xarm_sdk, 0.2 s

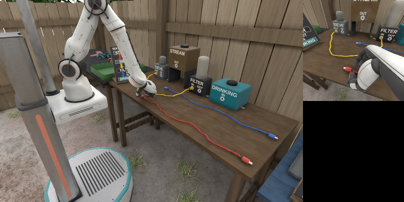R 481 -62 35, 2 53 -85, 100 -3 1, 16, tips 24 40 154, 25 94 157, 9 62 105, -14 57 94, -30 55 84. Base. Camera -156 -961 579, 55 69 -48, 78 -63 -1
arm.set_servo_cartesian([480.6, -61.6, 35.1, 179.7, -31.7, 88.3])
arm.set_gripper_position(99)
arm.move_thumb(24.4, 40.4, 154.3)
arm.move_index(24.7, 93.6, 156.8)
arm.move_middle(9.1, 61.6, 105.4)
arm.move_ring(-13.9, 57.1, 93.5)
arm.move_little(-29.9, 55.2, 84.5)
base.move(0.0, 0.0, 0.0)

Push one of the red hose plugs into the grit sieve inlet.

arm.set_servo_cartesian([487.3, -48.3, 17.6, 179.8, -31.7, 88.8])
arm.set_gripper_position(97)
arm.move_thumb(23.6, 40.5, 153.7)
arm.move_index(24.7, 93.5, 156.8)
arm.move_middle(9.1, 61.7, 105.6)
arm.move_ring(-14.0, 57.9, 92.8)
arm.move_little(-29.5, 55.2, 84.5)
base.move(-0.1, 0.0, 0.0)
